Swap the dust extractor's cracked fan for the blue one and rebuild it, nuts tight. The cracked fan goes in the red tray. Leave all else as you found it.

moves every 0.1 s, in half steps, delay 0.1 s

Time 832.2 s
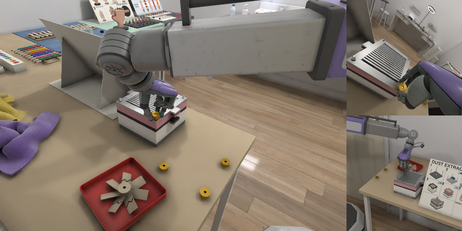C535 R491584372499600500573500569017t515531621i524564623m506562623r492528564l483531557e500529344

R501496502499520498500
hold
R501496502500500500500
Rt502513495i499493498m500492497
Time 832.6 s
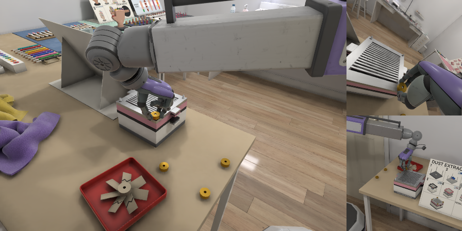C535 R491584372500600500583500556017t514531621i524564623m506562623r492528564l483531557e494529348

R501496502500494500500t500503499i500498499m500498499r500500499
R501494502500480500500t500499500i500501500m500501500r500500499
R501494502498444501500r499500500
R503496501498410501500i500501500m500501500r499500500
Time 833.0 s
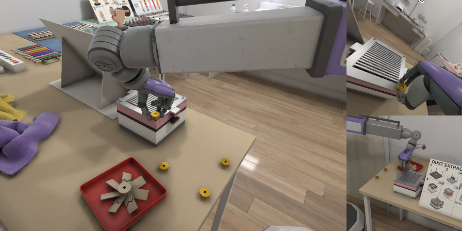C535 R491583372500600500576500565020t514529622i524565623m505564624r492528564l483531557e495529347

R503496501501394502500t500499500i500501500r500500499
R502496499501392502500t500497499i500504500m500503499r500500499
R502498499501392502500t500495500i500505500m500508499r500500503l500499504
R504498500501394502500t500495500m501507499r500499505l500500504
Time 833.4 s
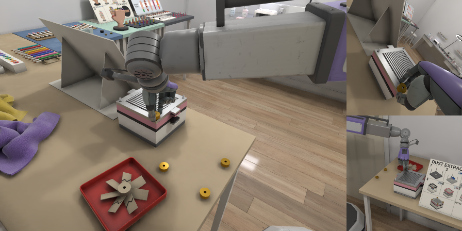C535 R490583372501600499510501600025t515527621i524568623m505566623r492528565l483531557e513528340

R504498500501394502500t500498500m501504500r499502509l500501507
R503498501499394503500r499502506l500501505
R503498501499396503500t500501500m500499500l500501508
R504498502499398503500r500501503
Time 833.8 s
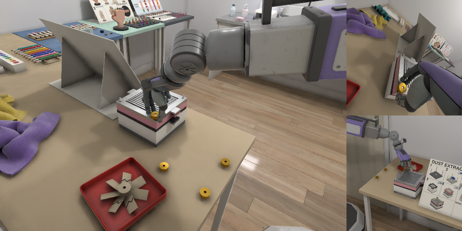C535 R491583372502600500437501578032t515524621i524570623m506571623r491530573l482531564e532528345

R504498502498402504500r500501503
R502498503497402502500r500501503l500501503
R502498503497398502500
R501498502497396502500l500501502
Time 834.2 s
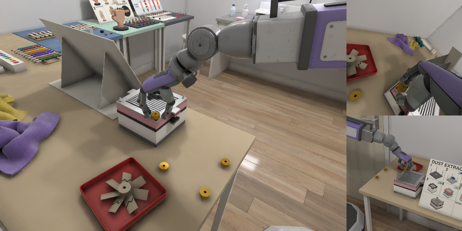C535 R491584372502600501400501506031t515525622i524571623m506571623r491531578l482532569e541528363

R500496500497394502500
R498496501497392502500
R501496502496390500500l500500501
R501498502497392499500
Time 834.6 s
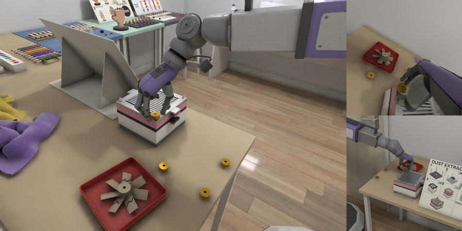C535 R491583372500600502425501434031t515525622i524571623m506571623r491531578l482533570e531528380

R500500500497392499500
R500500500496392498500
R501498502498392497500
R501498502498398497500
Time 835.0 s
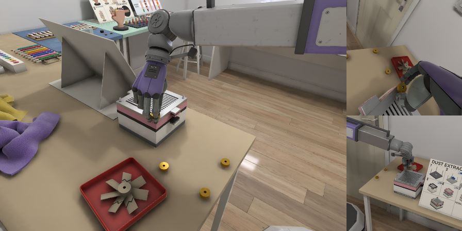C535 R491584372499600501484501401031t515525622i524571623m506571623r491531578l482532570e516529387

R500498500498434497500
R502498499498472497500
hold
hold
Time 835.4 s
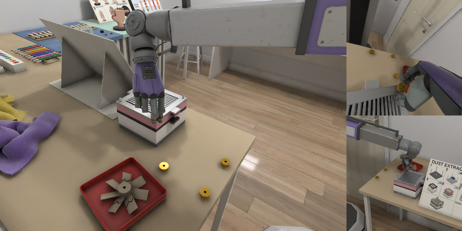C535 R491584372500600500524500403031t515525622i524571623m506571623r491531578l482532570e503529387

Rt500501500i500501500m500499500
Rt500504500i500498500m500496500
Rm500496500
Rt500504500m500496500
Rt500504500i500498500m500496500
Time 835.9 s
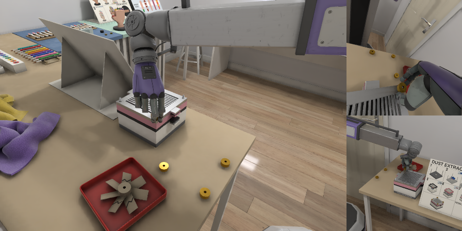C535 R491584372500600500524500403026t515527622i524569623m506568623r491531578l482532570e502530387

Ri500498500m500496500
Rt500499500i500498500m500495500
Ri500498500m500501500
Ri500498501
Ri500497500
Ri500496500
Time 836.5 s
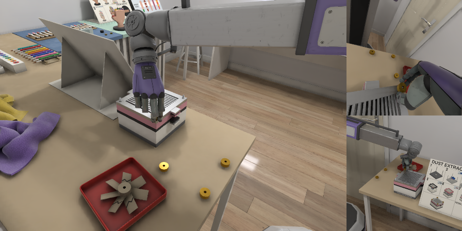C535 R491584372500600500524500403023t515528622i524566623m506566623r491531578l482532570e502529387

Ri500494499
Rt501503499i499498499m500498499
Rt501510497i499496499m500495498r500499496l501499498
R501498502500506500500l502499496
R500498500501540502500t501509498i499495499m500495499r500499496
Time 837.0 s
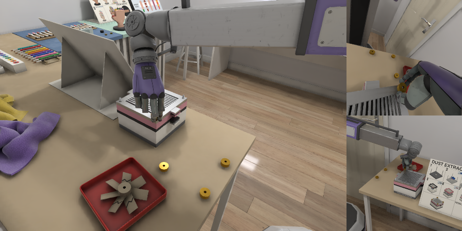C535 R491584372501600500524500403019t515530621i524564623m506565622r491531577l482532569e502530387

R502498499501580502500t501510497i499493498m500494498r500499496l502499496
R503496501501602502500t501512496i498492498m500494498r500499496l501499496
R503496501498608501500t501514495i498491498m500493497r500499496l501499496
R503498501499608503500t502516494i498491498m499492497r500499496l501499496
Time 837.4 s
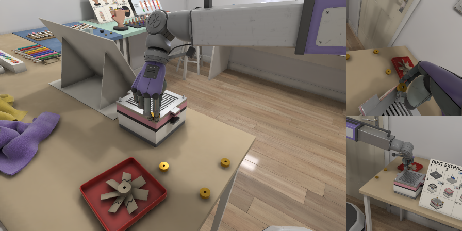C535 R491584372501600501466501406018t515531621i524563623m506564622r492530573l483530564e515529387

R502498499501608502500t502518493i498489497r500499496l501500497
R502496499501606502500r500499496l501500497
R502498499501606502500r500499496
R502498499503606501500r500499496l500501498
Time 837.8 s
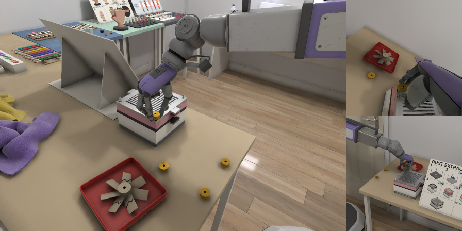C535 R491584372501600499409501458017t514531621i524563623m505563622r492528569l484530559e534529377

R501496502503604501500
R501496502504600502500
R502498499504596502500r500500497
R502498499503594501500
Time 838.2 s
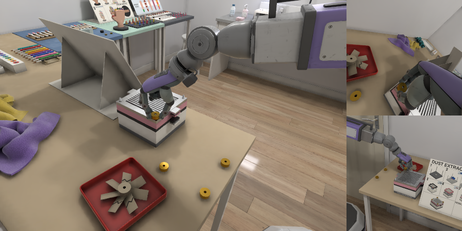C535 R491584372501600499405501531017t515531621i524563623m505563622r492528566l483531557e541528360

R500498500502598499500
R501498502502602499500
R501496502503606498500
R501496502503608498500
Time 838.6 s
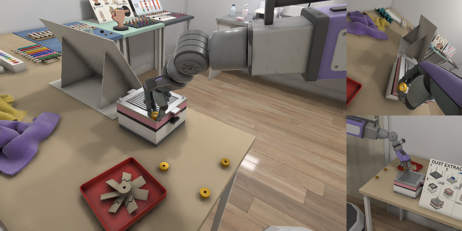C535 R491584372500600498450501587017t514532621i524563623m505563622r492528565l483531557e534528346

R501498502503608498500
R501496502502610499500
R501496502501610497500
R503498501500608496500
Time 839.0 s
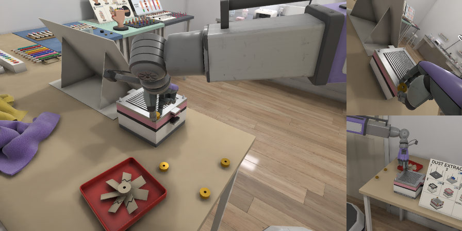C535 R491584372498600500527501596017t514531621i524563623m505563622r492528565l483531557e515529340

R503496501500608496500
R503496501501588497500
R503496501499546498500
hold
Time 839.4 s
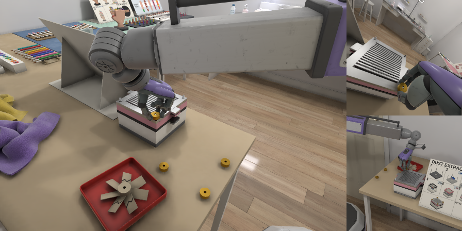C535 R491584372499600501581500558017t514531621i524563623m505563622r492528565l483531557e496530347

R503496501499502498500t503515495i499491498m501493497r500501498
Rt503512496i499492498m501495498
Ri499493498
Rr500501498
Rt502510498i499494499m500496499l501500500
R503496501500496500500t501504499i499498499m500498499r500500499l501500500
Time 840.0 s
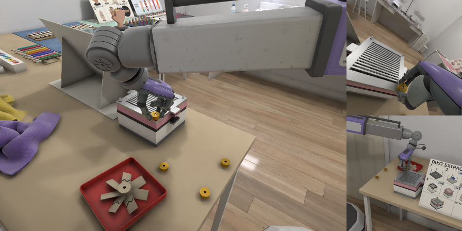C535 R491584372500600500583500556017t514531621i524563622m506563622r492529565l483531557e494530348

R503494501500488500500t500499500i499500500m500500499r500499500l500500501
R503494501498456501500i500501500m500501500l500500501
R503496501498418501500m500501500
R502496499500398500500t500499500i500501500m500501500
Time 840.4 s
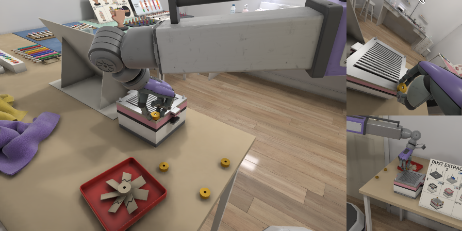C535 R491584372500600500574500567021t515529622i524564623m506565622r493528565l483531557e497529346

R503498501501392502500t499498500i500503500m500502500
R503498501501392502500t499496500i500504500m500504500
R504498500501394502500t500497500m500503500
R504498500501392502500i500503500r499500503l500500506
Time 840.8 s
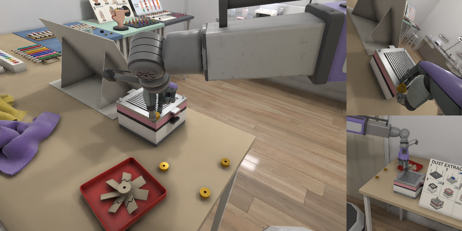C535 R491584372501600499507501600025t514527622i524567623m506567622r493528565l483531557e517528340

R504498500499392503500m500501500r499502507l500500505
R503498501499394503500m500501500r499502507l499501509
R503498501499396503500i500501500r500501505l499501506
R502496503499402503500r500501503l500500503
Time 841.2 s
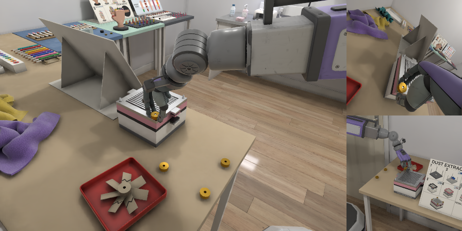C535 R491584372502600500434501575030t515525622i524570623m506570622r492529571l483531562e535528347

R502496503498406504500r500501503l500501502
R502498503497404502500m500501500r500501503l500501502
R502498503498398501500r499501503
R501498502497394502500l500501504
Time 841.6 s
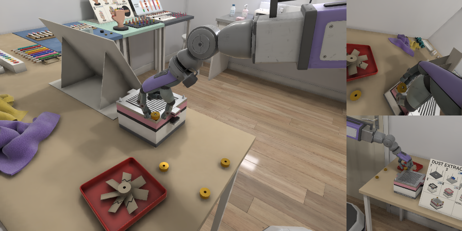C535 R491584372502600501401501514030t515525622i524570623m506570622r492530576l482532567e541528361

R501496502497392502500
R499496503497392502500l500500502
R499498503496392500500
R501500502497392499500
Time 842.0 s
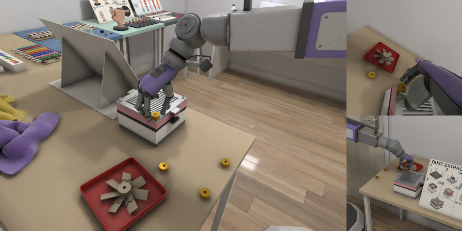C535 R491583372500600502420501440031t515525622i524570623m506571622r491531578l482533570e532528378

R501500502497392499500l501500501
R502498499498392497500
R500498500498392497500
R501498502499416498500l500500501
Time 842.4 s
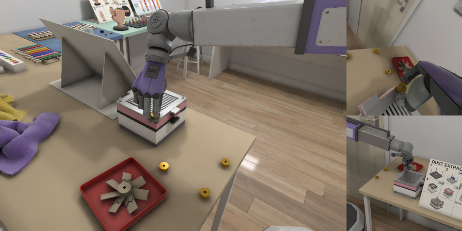C535 R491584372499600501486501401031t515525622i524570623m506571622r491531578l482532570e513529387

R501498502499460498500
hold
R502498499499498498500
hold
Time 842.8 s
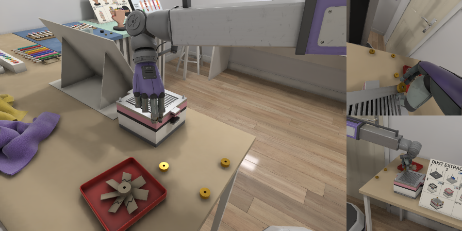C535 R491584372500600500524501403031t515525622i524570623m506571622r491531578l482532570e503529387

hold
Rt500503500i500497500m500497500
Rt500504500i500496500m500496500
hold
